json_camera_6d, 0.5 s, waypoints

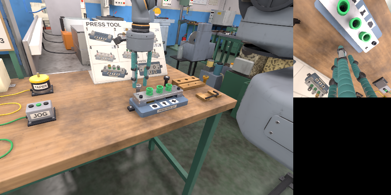R -35 -64 649, -7 86 50, 47 47 -75, 39. Camera 335, 7 -86 -50
{"arm": {"position": [-0.035, -0.064, 0.649], "rotation": [0.879, -0.187, 0.439, 0.472, 0.471, -0.745], "gripper": 0.039}}

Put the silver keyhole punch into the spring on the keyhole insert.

{"arm": {"position": [-0.036, -0.057, 0.652], "rotation": [0.879, -0.186, 0.439, 0.472, 0.473, -0.744], "gripper": 0.039}}
